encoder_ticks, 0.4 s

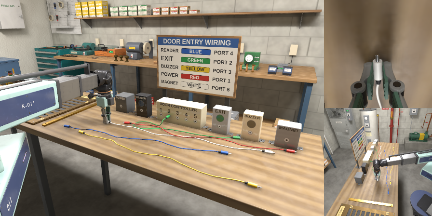R joints -55 86 116 116 0 -86 -80, 447 564 879, 0 0 -100, 71 70 0, 11. Torso joints 665. Base. Camera 323 -562 1345, 34 88 -35, 93 -36 -1
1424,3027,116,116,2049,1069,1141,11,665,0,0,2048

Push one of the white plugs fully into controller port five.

1456,3080,114,114,2049,1016,1267,0,665,0,0,2048
